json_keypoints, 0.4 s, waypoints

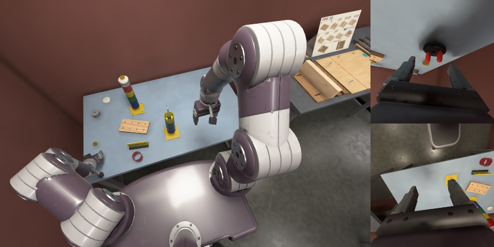R 330 -214 392, 0 0 -100, 0 100 0, 76. L 465 433 51, 66 17 -73, -25 97 0, 82. Base. Camera 5 -19 997, 47 -15 -87, -30 -95 0
{"right": {"points": [329.4, -213.4, 512.3, 329.8, -261.5, 392.5, 330.1, -165.9, 392.2]}, "left": {"points": [385.8, 413.2, 139.2, 452.3, 482.9, 51.2, 477.6, 383.7, 51.3]}, "base": [0.0, 0.0, 0.000]}

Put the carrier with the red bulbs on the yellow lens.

{"right": {"points": [329.5, -213.3, 512.3, 329.8, -261.4, 392.4, 330.1, -165.8, 392.2]}, "left": {"points": [386.1, 412.6, 110.4, 452.6, 482.4, 22.5, 477.9, 383.2, 22.5]}, "base": [-0.3, 0.1, 0.000]}
